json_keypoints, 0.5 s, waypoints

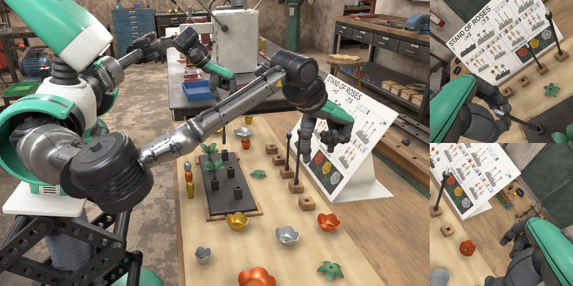R 638 -302 265, 1 0 -100, 90 44 1, 35, tips 15 12 125, 15 81 125, 6 43 74, -10 40 66, -22 39 59. L 497 122 244, 0 0 -100, -100 -2 0, 5, tips 15 -37 123, 24 -56 125, 6 -58 125, -10 -42 56, -22 -42 51. Base. Camera 360 -895 598, 9 89 -44, 99 -12 -4
{"right": {"points": [637.0, -301.9, 385.5, 612.8, -313.8, 265.3, 662.7, -289.5, 265.7], "thumb": [15.4, 11.8, 124.6], "index": [15.1, 81.3, 125.4], "middle": [6.3, 43.2, 73.8], "ring": [-9.8, 40.3, 65.9], "little": [-21.6, 38.8, 59.1]}, "left": {"points": [496.7, 122.2, 363.7, 484.5, 121.5, 243.6, 509.2, 122.0, 243.7], "thumb": [15.0, -37.3, 123.5], "index": [24.4, -56.3, 125.2], "middle": [5.9, -57.7, 124.6], "ring": [-10.1, -42.1, 56.1], "little": [-22.0, -42.1, 50.9]}, "base": [0.0, 0.0, 0.000]}

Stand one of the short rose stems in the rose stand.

{"right": {"points": [637.0, -301.9, 385.5, 612.9, -313.7, 265.3, 662.7, -289.5, 265.7], "thumb": [15.4, 11.6, 124.2], "index": [15.1, 81.7, 125.6], "middle": [6.3, 43.3, 73.7], "little": [-21.4, 38.8, 59.2]}, "left": {"points": [496.8, 122.0, 339.0, 487.6, 121.2, 218.9, 507.6, 121.6, 219.0], "thumb": [17.0, -51.3, 118.5], "index": [21.9, -47.6, 121.7], "middle": [6.2, -51.5, 121.4], "ring": [-10.1, -42.7, 56.1], "little": [-21.6, -42.1, 50.7]}, "base": [-0.1, 0.0, 0.000]}
